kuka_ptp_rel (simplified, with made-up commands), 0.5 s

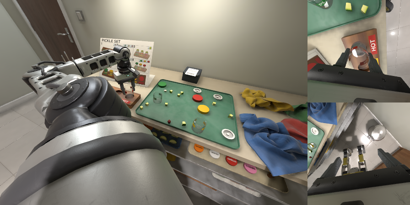R joints 133 40 -102 104 -55 98 -117, 372 -156 316, 0 0 -100, 0 -100 0, 110. L joints 109 121 -104 101 -99 94 -99, 187 602 72, 0 0 -100, -99 -17 0, 52. Torso joints 379. Base. Head 63 42. Camera 79 74 439, 34 66 -67, 89 -46 0

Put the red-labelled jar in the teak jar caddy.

L: PTP_REL {A1 -0.73, A2 0.06, A3 -3.74, A4 -0.35, A5 -0.47, A6 -4.38, A7 0.21}
L: GRIP(44.5)
